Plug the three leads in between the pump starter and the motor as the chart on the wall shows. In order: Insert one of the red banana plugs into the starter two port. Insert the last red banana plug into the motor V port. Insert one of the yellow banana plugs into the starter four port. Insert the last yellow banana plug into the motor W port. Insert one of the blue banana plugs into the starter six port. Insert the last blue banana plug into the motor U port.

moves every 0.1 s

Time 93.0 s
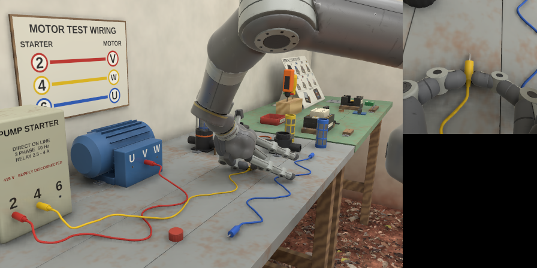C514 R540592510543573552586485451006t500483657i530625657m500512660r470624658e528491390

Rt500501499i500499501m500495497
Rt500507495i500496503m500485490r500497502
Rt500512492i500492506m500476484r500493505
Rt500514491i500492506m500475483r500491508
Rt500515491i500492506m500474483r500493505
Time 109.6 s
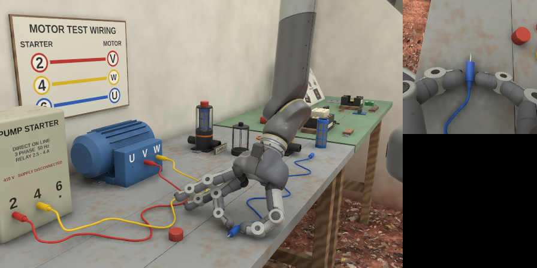C514 R520592421456573448415485551012t500481657i530625657m500516660r470625657e564443452

Rt500503500m500495500
Rt500503500m500495500
Rt500503500m500495500
Rt500500501m500501500
Rt500504498i500497503m500491495r500497503
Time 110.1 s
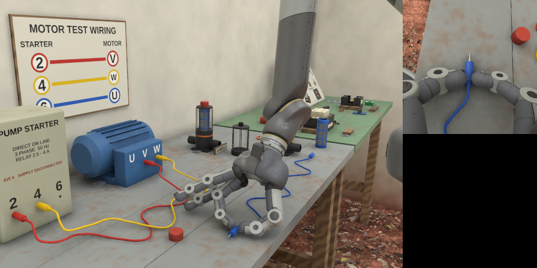C514 R520592421456573449415485551006t500483658i530625657m500512661r470625657e564443452

Rt500510494i500494505m500482488r500493506
Rt500514491i500493506m500475483
Ri500492506r500492506
R500500501t500515491i500492506m500474483r500492506
R500497501i500492506r500492506
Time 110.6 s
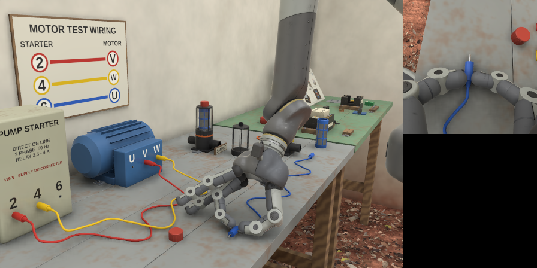C514 R520592421456573449415485551005t500484658i530615664m500512660r470616664e564443452

R500492500i500492505m500474482r500492505
R500488499t500516490i500492505r500492505
R500486500t500513492i500492505m500478486r500492505
R500491501t500509494i500492505m500484490r500492505
Rt500507495i500492505m500487492r500492505
